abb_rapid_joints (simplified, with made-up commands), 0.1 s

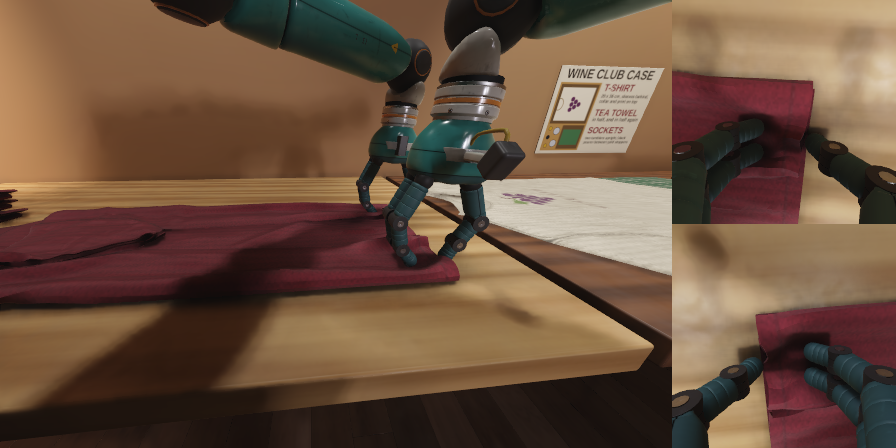R joints 113 46 -87 105 -86 73 153, 453 -21 19, -2 8 -100, -34 94 9, 34, tips 0 -27 146, 12 24 147, -12 24 147. L joints 116 28 -89 52 -81 84 -21, 619 41 19, -3 7 -100, 35 -93 -8, 34, tips 0 27 146, 12 -25 147, -12 -25 146. Torso joints 391. Base. Head 15 22. Camera 185 24 154, 90 24 -37, 26 -97 0
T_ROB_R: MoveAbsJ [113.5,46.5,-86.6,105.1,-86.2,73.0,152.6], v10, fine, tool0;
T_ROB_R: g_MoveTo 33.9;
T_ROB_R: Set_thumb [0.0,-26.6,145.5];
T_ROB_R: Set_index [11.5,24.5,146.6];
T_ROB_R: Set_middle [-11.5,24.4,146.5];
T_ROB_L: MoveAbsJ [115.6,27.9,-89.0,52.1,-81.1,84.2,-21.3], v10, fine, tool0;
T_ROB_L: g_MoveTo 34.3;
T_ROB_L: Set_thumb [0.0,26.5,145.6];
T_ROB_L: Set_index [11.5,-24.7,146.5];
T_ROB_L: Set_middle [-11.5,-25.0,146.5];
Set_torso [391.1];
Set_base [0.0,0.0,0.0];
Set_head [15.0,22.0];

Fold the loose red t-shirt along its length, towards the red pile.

T_ROB_R: MoveAbsJ [112.6,46.6,-86.2,104.7,-85.7,72.1,151.8], v40, fine, tool0;
T_ROB_R: g_MoveTo 25.1;
T_ROB_R: Set_thumb [0.0,-22.0,145.3];
T_ROB_R: Set_index [11.5,19.5,146.6];
T_ROB_R: Set_middle [-11.5,19.4,146.5];
T_ROB_L: MoveAbsJ [115.6,27.2,-89.5,50.7,-81.1,85.4,-22.0], v60, fine, tool0;
T_ROB_L: g_MoveTo 25.8;
T_ROB_L: Set_thumb [0.0,21.5,145.6];
T_ROB_L: Set_index [11.5,-19.7,146.5];
T_ROB_L: Set_middle [-11.5,-20.0,146.5];
Set_base [0.0,0.1,0.0];
